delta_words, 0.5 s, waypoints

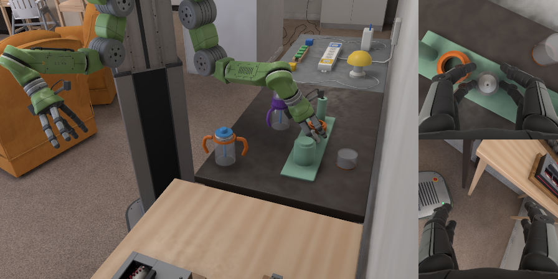R -438 528 904, 49 82 -31, 4 -37 -93, 126, tips 18 -74 147, 18 74 147, -18 74 147, -18 -74 147. L 317 659 1053, 53 85 0, 0 0 -100, 42, tips 18 28 147, 18 -29 147, -18 -29 146, -18 29 146. Base. Camera 1516, -4 53 85, 100 7 0

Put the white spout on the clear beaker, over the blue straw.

R right 0 L right 0 close 24t500486497i500517496m500516496r500483496 B500500500
